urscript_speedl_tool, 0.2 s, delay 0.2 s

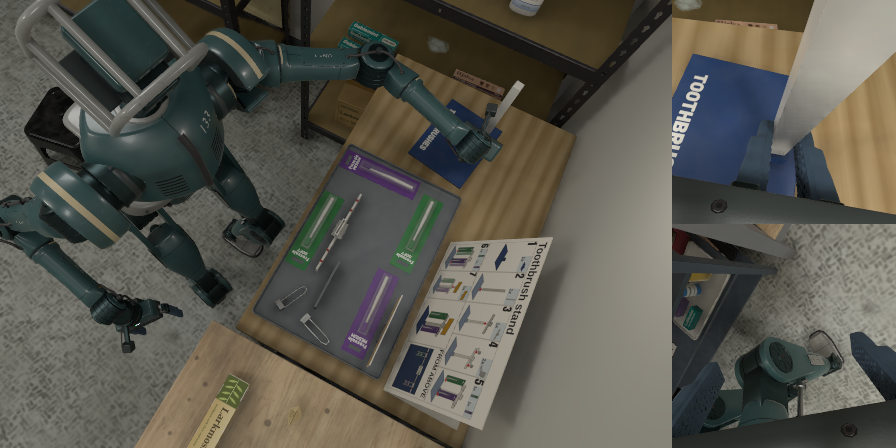R -402 1340 187, 33 94 -1, -88 30 -38, 110. L 468 1049 646, 43 70 56, 79 0 -61, 19. Base. Camera 2002, 6 94 35, 100 -7 0

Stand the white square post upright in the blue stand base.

speedl(in_tool([0.000, 0.000, 0.000, 0.00, 0.00, 0.00]), a=5) # right
rq_move(0) # right
speedl(in_tool([-0.023, -0.003, 0.025, 0.00, 0.00, 0.00]), a=5) # left
rq_move(255) # left
set_base([0.001, 0.001, 0.00])
